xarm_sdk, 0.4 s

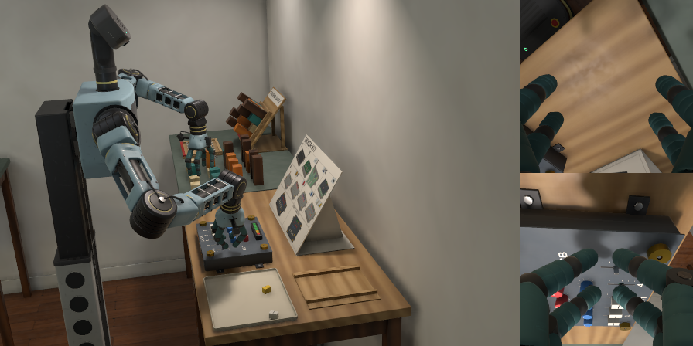R 360 -166 89, -4 34 -94, -100 -8 1, 11, tips 19 -14 130, 19 13 130, -19 13 130, -19 -13 130. L 329 332 156, 0 0 -100, 60 80 0, 80, tips 19 48 131, 19 -48 131, -19 -47 131, -19 47 131. Base. Camera 181 -1826 902, 16 93 -34, 98 -18 -4
right.set_servo_cartesian([360.3, -165.9, 89.5, 179.2, 20.2, -85.8])
right.set_gripper_position(83)
right.move_thumb(18.6, -14.4, 130.5)
right.move_index(18.6, 12.7, 130.1)
right.move_middle(-18.6, 13.3, 130.1)
right.move_ring(-18.6, -12.6, 130.3)
left.set_servo_cartesian([329.1, 332.4, 156.0, -179.9, 0.2, 143.4])
left.set_gripper_position(610)
left.move_thumb(18.7, 48.0, 131.1)
left.move_index(18.6, -48.3, 131.1)
left.move_middle(-18.6, -47.4, 131.0)
left.move_ring(-18.6, 47.4, 131.1)
base.move(0.0, 0.0, 0.0)

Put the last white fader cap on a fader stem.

right.set_servo_cartesian([390.8, -288.7, 89.0, 179.6, 19.8, -101.4])
right.set_gripper_position(200)
right.move_thumb(18.6, -20.6, 131.1)
right.move_index(18.6, 20.8, 130.8)
right.move_middle(-18.6, 20.7, 130.7)
right.move_ring(-18.6, -20.8, 130.9)
left.set_servo_cartesian([329.0, 332.4, 156.0, -180.0, 0.2, 143.4])
left.set_gripper_position(611)
left.move_thumb(18.7, 48.3, 131.1)
left.move_index(18.6, -48.0, 130.7)
left.move_middle(-18.6, -47.8, 131.0)
left.move_ring(-18.6, 47.8, 131.1)
base.move(0.1, -0.1, 0.0)
